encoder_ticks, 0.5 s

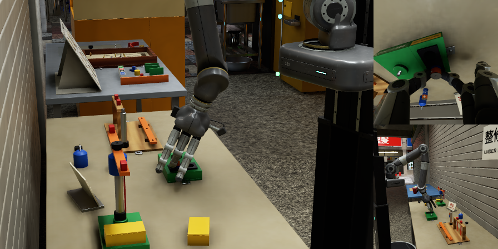R joints 32 54 -9 136 0 -39 -66, 373 -274 59, 31 -25 -92, 65 76 1, 19, tips 0 -22 176, 30 103 174, 0 20 178, -30 95 177. Torso joints 884. Base. Camera 1268 1161 714, -52 -80 -31, -84 55 -1
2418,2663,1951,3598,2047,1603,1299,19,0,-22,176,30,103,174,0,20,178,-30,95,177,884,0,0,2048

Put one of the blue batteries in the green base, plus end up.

2415,2668,1951,3595,2051,1602,1298,35,0,-33,175,30,110,169,0,32,178,-30,105,172,883,0,0,2048
